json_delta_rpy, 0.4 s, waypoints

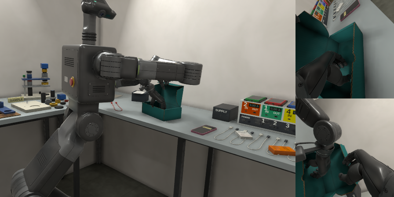R 498 47 200, 47 5 -88, 60 71 36, 33, tips 15 23 124, 21 70 125, 4 73 125, -12 68 122, -27 72 109. L 499 101 20, 7 16 -99, -59 81 9, 31, tips 15 -23 125, 21 -68 125, 3 -70 125, -13 -70 122, -27 -72 109. Base. Camera -407 -1064 395, 57 80 -19, 82 -57 5

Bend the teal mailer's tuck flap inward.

{"right": {"position": {"x": 2.6, "y": -5.2, "z": 46.4}, "rotation": {"roll": 1.1, "pitch": 2.4, "yaw": -1.6}, "grip": 0.33, "thumb": {"thumb_x": 0.0, "thumb_y": 0.0, "thumb_z": 0.5}, "index": {"index_x": 0.0, "index_y": 0.2, "index_z": 0.0}, "middle": {"middle_x": 0.0, "middle_y": -3.0, "middle_z": 0.0}, "ring": {"ring_x": -1.0, "ring_y": 2.0, "ring_z": 0.0}, "little": {"little_x": -0.1, "little_y": 0.1, "little_z": 0.0}}, "left": {"position": {"x": -4.1, "y": 1.2, "z": -18.9}, "rotation": {"roll": 1.5, "pitch": 1.6, "yaw": 0.1}, "grip": 0.47, "thumb": {"thumb_x": 0.1, "thumb_y": 0.0, "thumb_z": 0.0}, "index": {"index_x": 3.2, "index_y": -27.4, "index_z": 1.5}, "middle": {"middle_x": 0.0, "middle_y": -0.1, "middle_z": 0.0}, "ring": {"ring_x": -0.2, "ring_y": 0.6, "ring_z": 0.2}, "little": {"little_x": 0.1, "little_y": -0.2, "little_z": 0.0}}}
